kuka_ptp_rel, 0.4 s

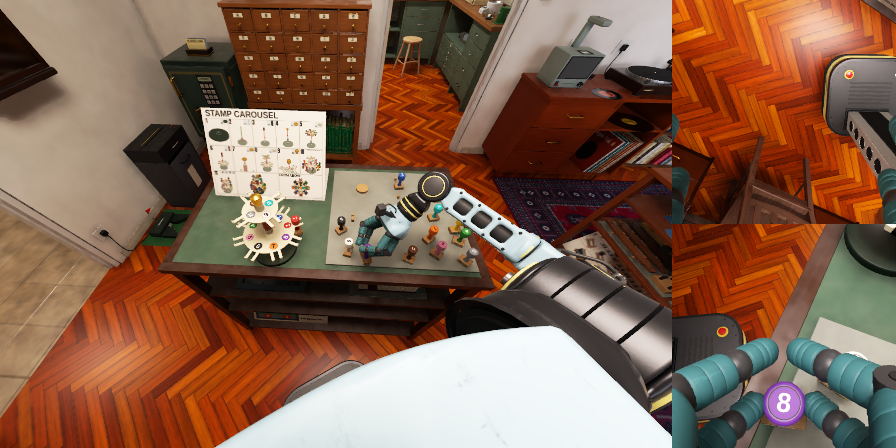R joints -16 54 8 117 95 -79 21, 367 -239 117, 6 69 -72, 100 -9 0, 4, tips 19 -11 128, 19 9 128, -19 18 131, -19 -18 131. L joints 37 130 -21 113 -53 97 -85, 292 449 399, 0 0 -100, 0 -100 0, 112, tips 19 66 131, 19 -66 131, -19 -66 131, -19 66 131. Torso joints 749. Base. Head -26 52. Camera 119 -32 622, 55 -27 -79, -44 -90 0

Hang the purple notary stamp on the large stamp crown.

R: PTP_REL {A1 1.67, A2 -5.47, A3 -9.20, A4 11.81, A5 -24.96, A6 12.43, A7 33.13}
R: GRIP(3.4)
